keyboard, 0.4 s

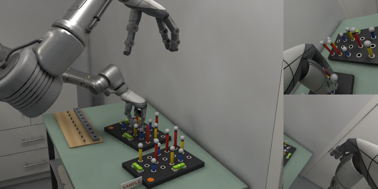R 17 228 940, 0 100 0, 92 0 40, 104, tips 9 -10 133, 25 112 135, 7 113 135, -11 113 131. L -23 675 1428, 1 100 0, -98 1 19, 5, tips 16 -35 134, 17 -64 135, 7 -49 68, -11 -47 60. Base. Camera 792, 0 36 93, 100 0 0

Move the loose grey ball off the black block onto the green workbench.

L> a40 f63 s25 q7 x5
